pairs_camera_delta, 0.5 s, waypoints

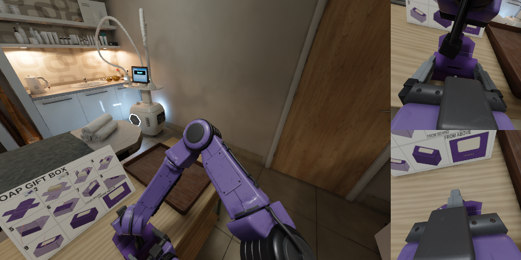R -307 369 596, -58 41 71, 58 -40 71, 0. L -194 435 541, -77 0 63, 58 -40 71, 94. Base. Camera 710, 0 -87 -49

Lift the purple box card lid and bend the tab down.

R: position x=-12 y=+23 z=+25 rotation rx=-3.1 ry=+2.3 rz=-4.1 | L: position x=-1 y=+4 z=+2 rotation rx=-0.7 ry=+0.6 rz=-1.0 | base forward=+0 left=+0 turn_left=+0.0
